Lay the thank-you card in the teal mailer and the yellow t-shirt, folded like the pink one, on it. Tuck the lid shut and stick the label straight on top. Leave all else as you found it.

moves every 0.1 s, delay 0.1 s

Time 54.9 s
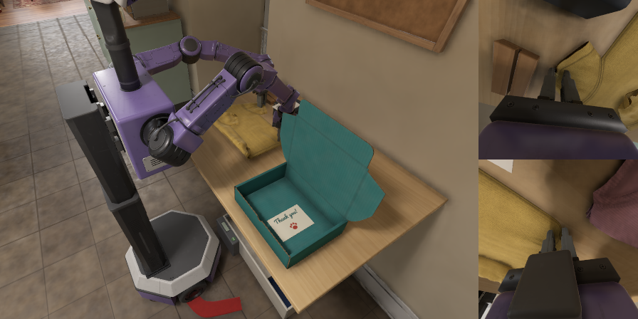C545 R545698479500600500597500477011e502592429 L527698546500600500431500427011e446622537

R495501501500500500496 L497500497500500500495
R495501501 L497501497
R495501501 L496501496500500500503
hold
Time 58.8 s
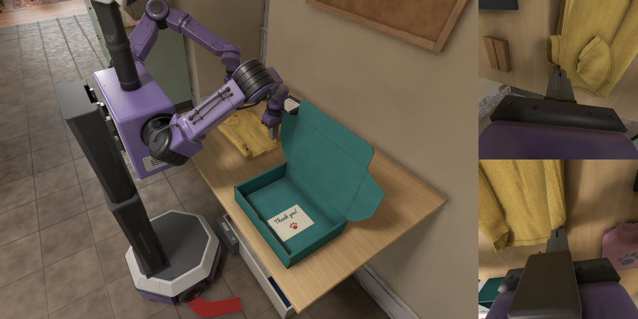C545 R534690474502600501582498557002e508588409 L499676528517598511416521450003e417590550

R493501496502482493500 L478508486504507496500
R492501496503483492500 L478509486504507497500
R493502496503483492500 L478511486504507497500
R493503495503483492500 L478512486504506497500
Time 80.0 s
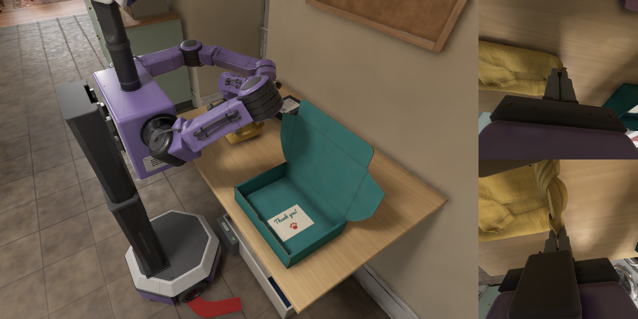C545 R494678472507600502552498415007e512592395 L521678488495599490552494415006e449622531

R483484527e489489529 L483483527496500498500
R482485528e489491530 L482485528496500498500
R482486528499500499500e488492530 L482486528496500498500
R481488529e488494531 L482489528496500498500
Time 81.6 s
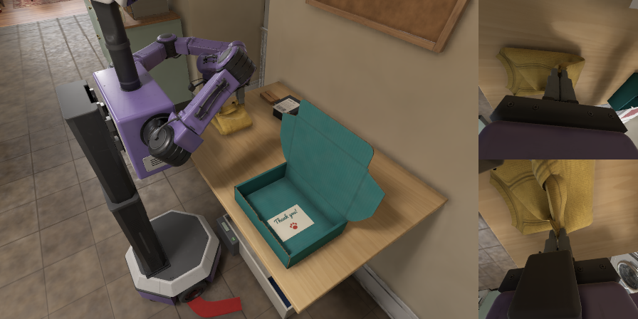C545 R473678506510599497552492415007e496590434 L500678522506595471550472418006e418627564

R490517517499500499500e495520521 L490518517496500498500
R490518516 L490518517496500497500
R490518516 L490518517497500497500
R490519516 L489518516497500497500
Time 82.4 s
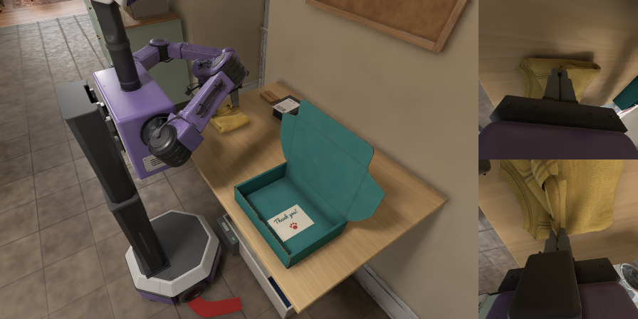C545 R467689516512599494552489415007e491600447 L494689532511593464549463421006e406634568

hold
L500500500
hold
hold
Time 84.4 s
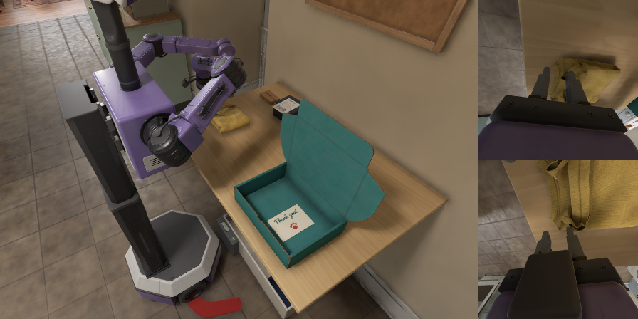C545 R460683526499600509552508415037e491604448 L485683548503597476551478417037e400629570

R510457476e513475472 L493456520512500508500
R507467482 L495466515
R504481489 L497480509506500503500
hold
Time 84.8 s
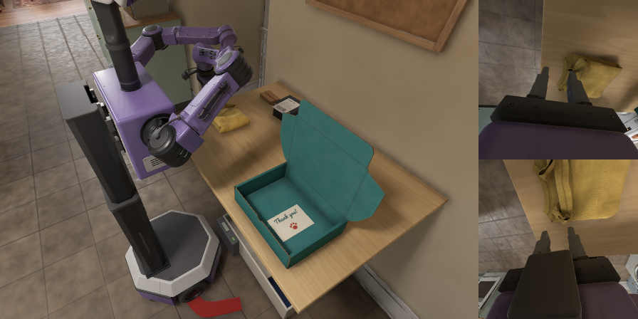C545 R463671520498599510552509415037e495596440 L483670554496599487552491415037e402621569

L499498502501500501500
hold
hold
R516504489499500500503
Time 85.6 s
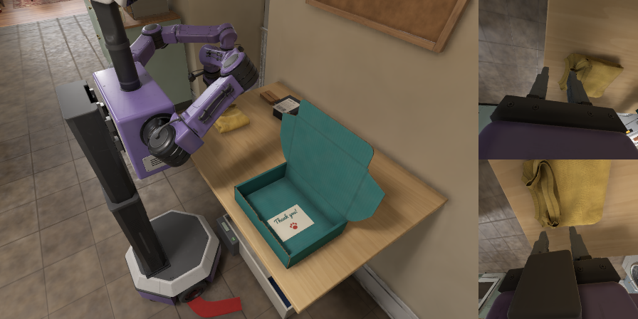C545 R472672514498600508552508415046e500595434 L482669555495599489552493415037e402619569

R549517468497500501500e525510469
R542520473497500500500e521512474
R535523478
R528526483
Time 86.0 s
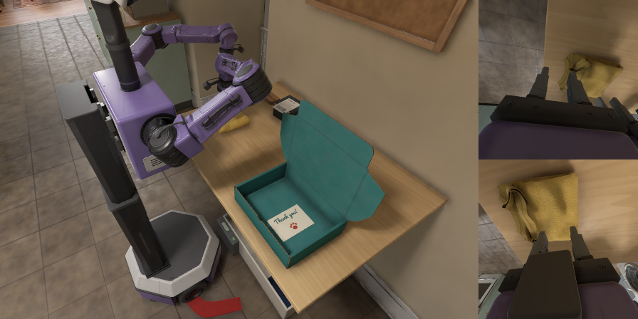C545 R487677505497600505552506415046e508598424 L483669555495599489552493415037e402619569

R523527487
R516520491
R509512495
hold
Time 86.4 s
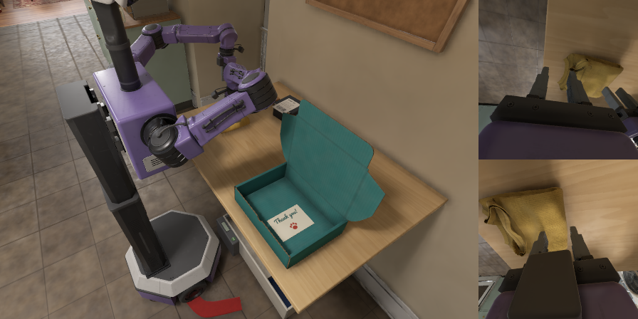C545 R494684501497600504552505415046e512602421 L483669555495599489552493415037e402619569

hold
hold
hold
R500506500
R500513501
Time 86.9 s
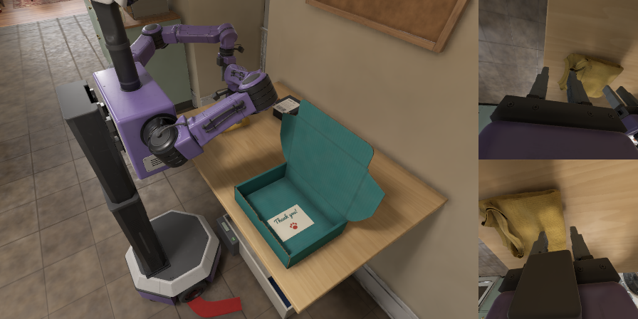C545 R494685500497600504552505415046e512603420 L483669555495599489552493415037e402619569

R499519501e503512505
R500521501
R500520501
R500518500
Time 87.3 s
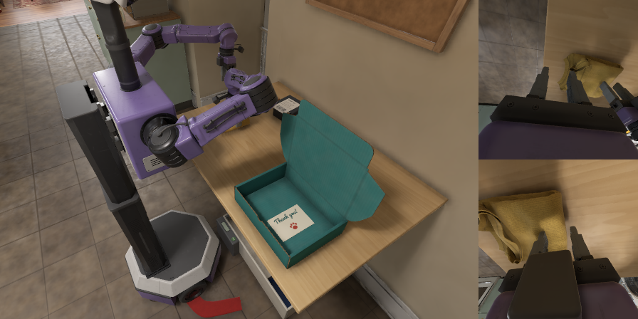C545 R494691500497600504552505415046e513605422 L483669555495599489552493415037e402619569

R499514500
R499512500
R500510500
R500509500
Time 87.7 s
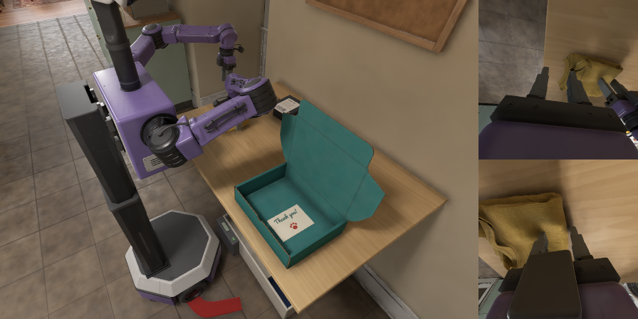C545 R494695501498600504552505415046e513608423 L483669555495599489552493415037e402619569

hold
R500504500
hold
hold
R500503500500500500493
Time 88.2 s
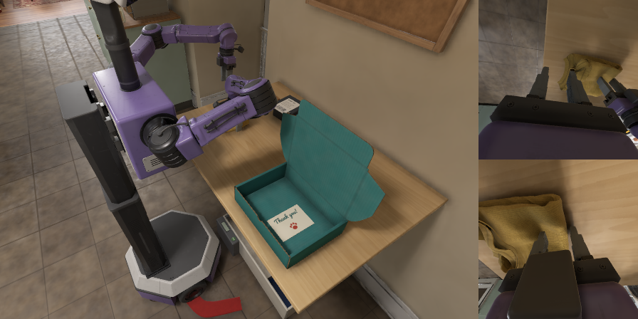C545 R494696501498600505552505415046e513608423 L482669555495599489552493415037e402619569

R499503501
R498503502499499500492
R498503503
R497503503499500500490
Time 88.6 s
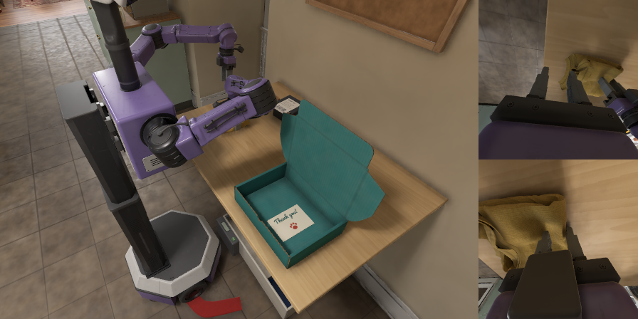C545 R494696501497600505552506415032e513608423 L482669555495599489552493415037e402619569

R497503504
R497503504499500500495
R497503505
R497504504499500500492
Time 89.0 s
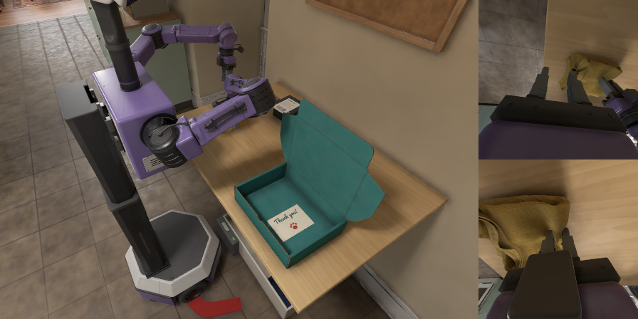C545 R493696502498600505552506415019e513608425 L482669555495599489552493415037e402619569

R496504505
R496504505500500500494e500506504
R496504505e500506504
R497504505
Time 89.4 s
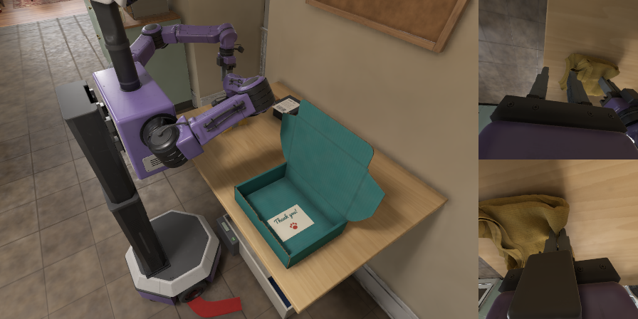C545 R492696504498600505552505415008e512608426 L482669555495599489552493415037e402619569

hold
hold
hold
R499504501
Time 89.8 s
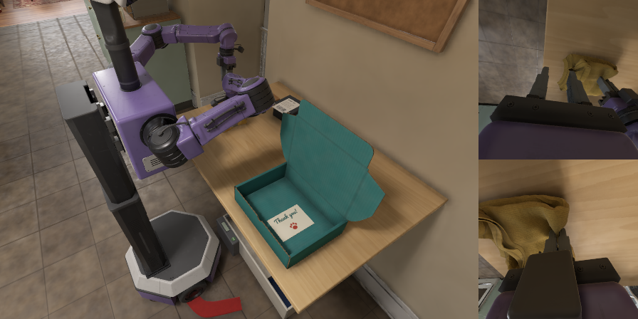C545 R492696505498600505552505415008e512609427 L482669555495599489552493415037e402619569

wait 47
R499502500 L501499501
R499497500e500495501 L501494501e500494500
R499489500e500487501 L501486501e500485500
R500479500e500478501 L500476500e499477500
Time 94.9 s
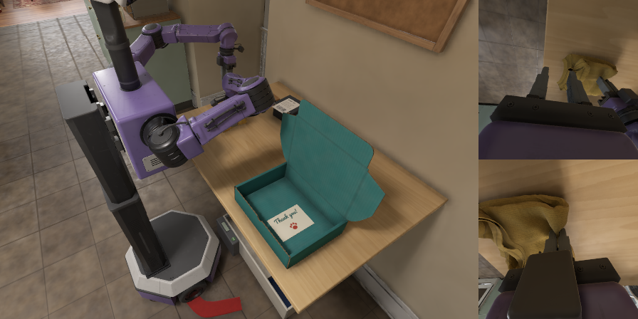C545 R492696505498600505552505415007e512609427 L483668555495599489552493415037e402619569

R500469500e499471500 L500468500e500471500
R500466500e499469499 L499465499e500469500
R500468500e500470500 L500469499e500471500
R500470500e500471500 L500470499e500471500
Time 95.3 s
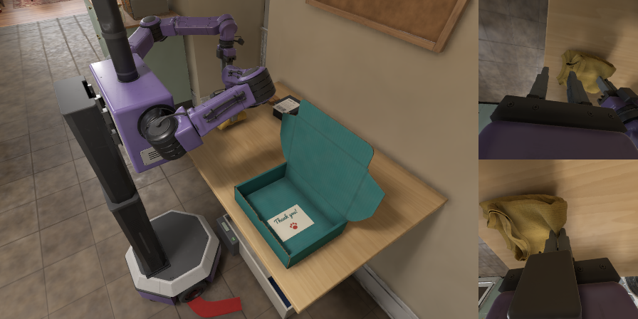C545 R491687505498600505552505415007e512601427 L483659555495599489552493415037e402611568

R500471500e500471500 L500472500e500471500
R500471500e500471500 L500471500e499471500
R500470500e500471500 L500471500e499471500
R500470500e500471500 L500471500e500471500
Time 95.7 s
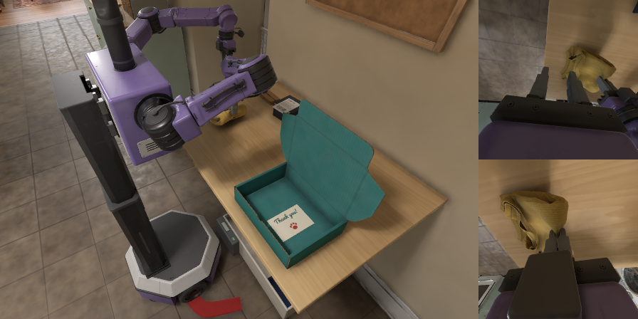C545 R492678505498600505552505415007e512592427 L483650555495599489552493415037e402602568

R500471500e500472501 L500472500e500471500
R500475500e500473501 L500475500e499473500
R500481500e501477502 L500480500e499477501
Le499486501
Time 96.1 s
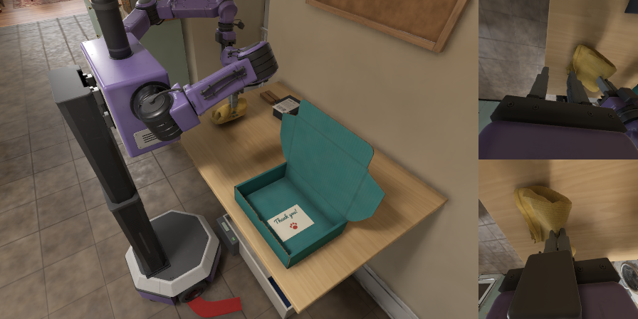C545 R492669505498600505552505415007e512583427 L483641555495599489552493415037e402593568

hold
R500498499
hold
hold
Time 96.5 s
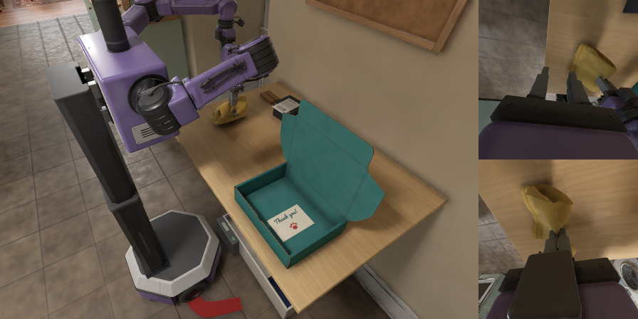C545 R491668505498600505552505415007e512580427 L483640555495599488552493415037e402590569

hold
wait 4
R500491494499500500500
R501483487
R502476481498500499500
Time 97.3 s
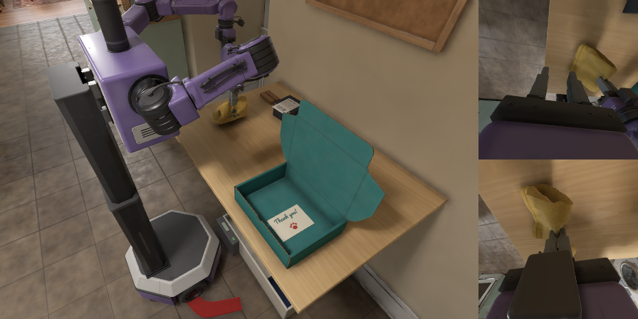C545 R492667505498600505552505415007e512579427 L483639555495599489552493415037e402590569

R502473478
R502472478498500499500e501482480
R502473478497500499500e501483479
R502474477e501485478
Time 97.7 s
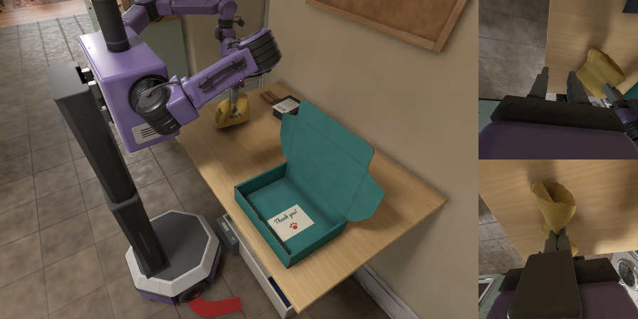C545 R492659499499600503552503415007e512573421 L483639555495599489552493415037e402590569

R503474476497500499500e501484477
R503474472
R503474469
R504475466
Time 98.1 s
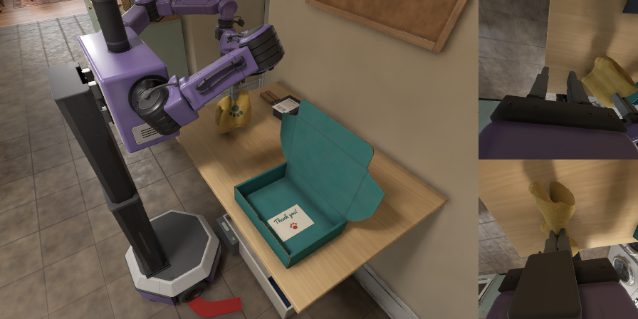C545 R493651491500600501552501415007e513568414 L483639555495599488552493415037e402590569

R505476464
R505477462e500490460
R505478461e500493457
R505479461e499495456
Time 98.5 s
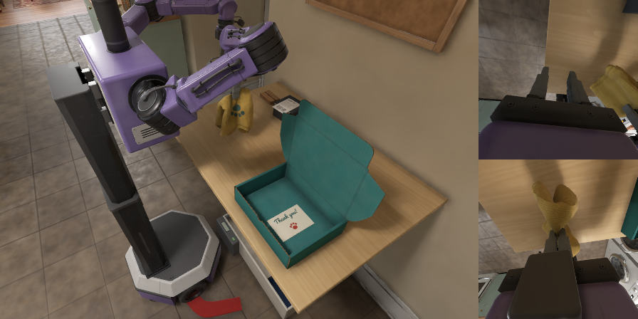C545 R494644481500600500552500415007e513564402 L483639555495599488552493415037e402590569

R505479461e497496456
R506481461e496498456
R507483462e495501457
R508486463e495504459
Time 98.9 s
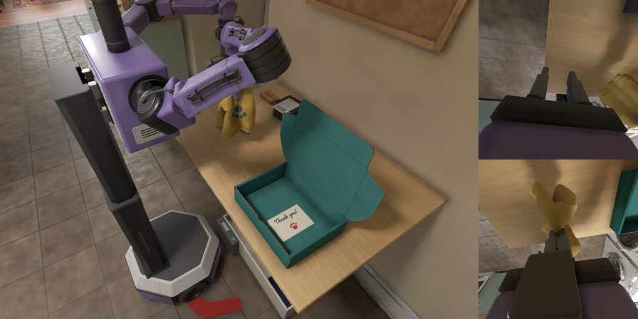C545 R496637469500600501552501415007e512562388 L483639555495599488552493415037e402590569

R508489465
R509491466
R509493467
R509493467
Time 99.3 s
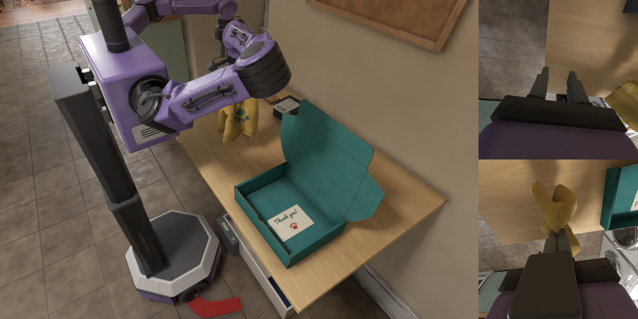C545 R498633457500600500552500415007e510564375 L483639555495599488552493415037e402590569

R509494467
R509494467
R510494467e491519465
R510494467
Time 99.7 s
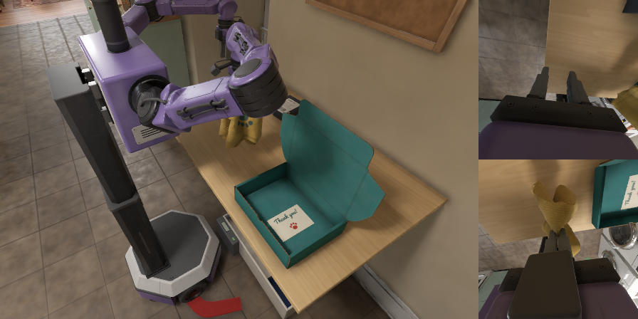C545 R501631447500600500552500415007e508567364 L483639555495599488552493415037e402590569

R509494469
R506496477
hold
hold
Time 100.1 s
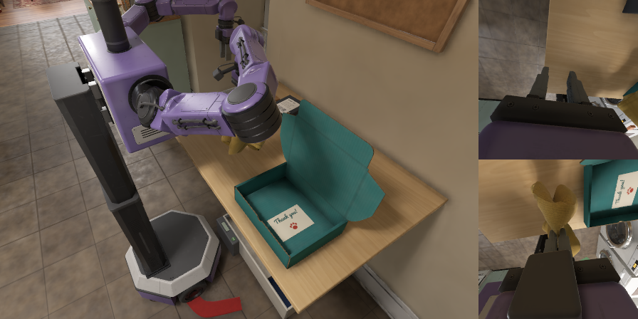C545 R504630438500600501552501415007e504574354 L483639555495599489552493415037e402590569

hold
hold
hold
R500499499
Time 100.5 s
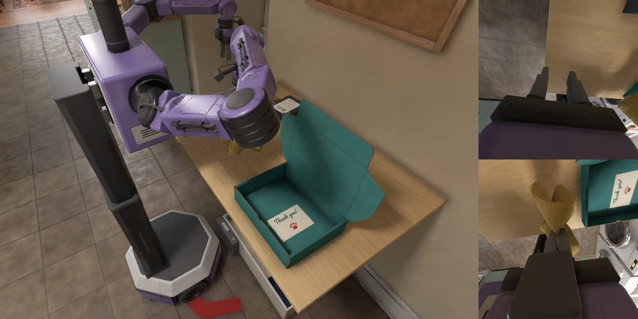C545 R504629437500600500552500415007e504574353 L483639555495599489552493415037e402590569

hold
hold
R500500500
hold
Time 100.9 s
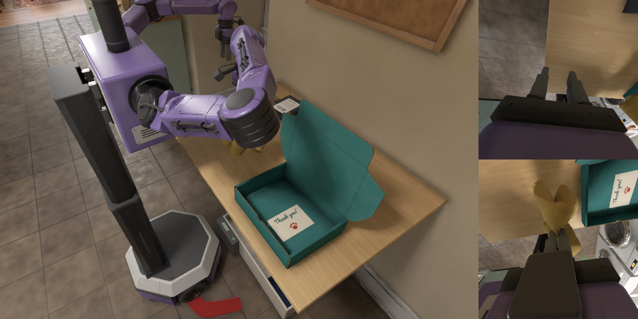C545 R504629436500600500552500415007e504574352 L483639555495599489552493415037e402590569

hold
hold
hold
hold
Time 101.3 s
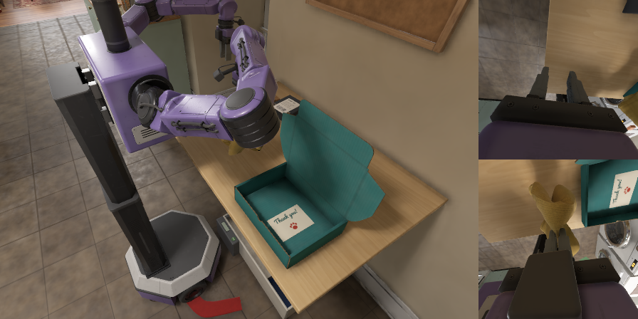C545 R504629436500600500552500415007e504574352 L483639555495599489552493415037e402590569

hold
hold
hold
hold
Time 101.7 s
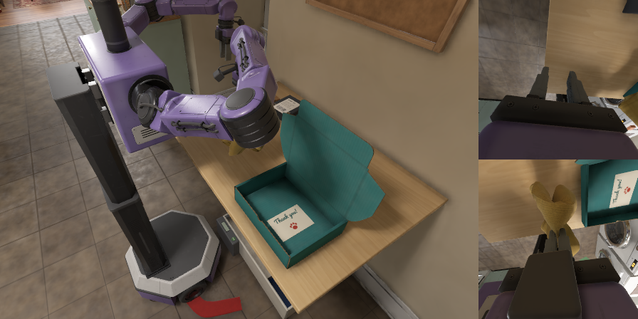C545 R504629436500600500552500415007e504574352 L483639555495599489552493415037e402590569

hold
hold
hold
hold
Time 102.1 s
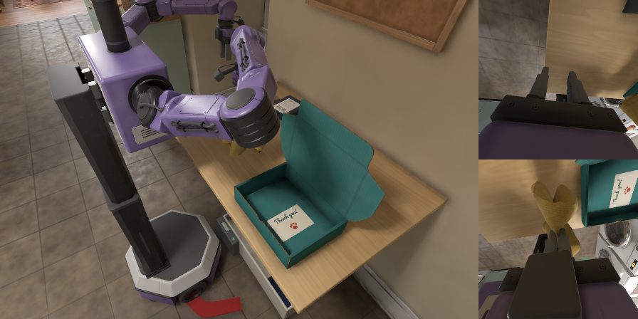C545 R504629436500600500552500415007e504574352 L483639555495599489552493415037e402590569

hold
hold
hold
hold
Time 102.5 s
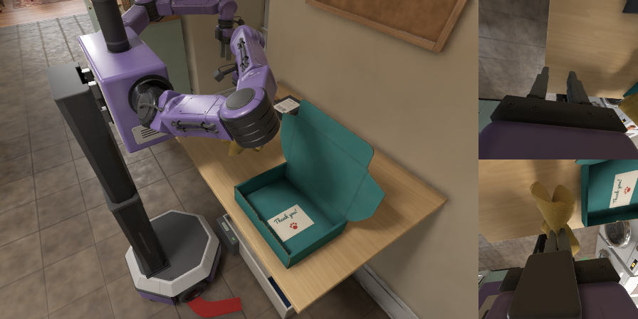C545 R504629436500600500552500415007e504574352 L483639555495599489552493415037e402590569

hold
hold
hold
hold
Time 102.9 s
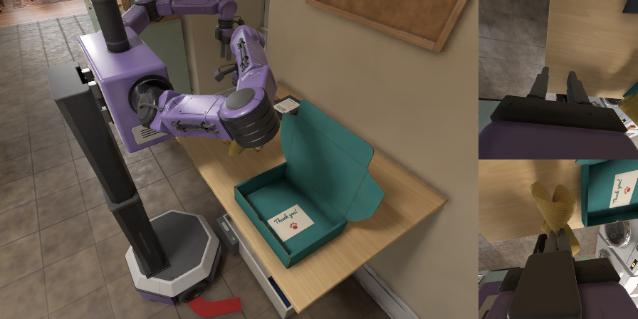C545 R504629436500600500552500415007e504574352 L483639555495599489552493415037e402590569

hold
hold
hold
R509499485499500500500
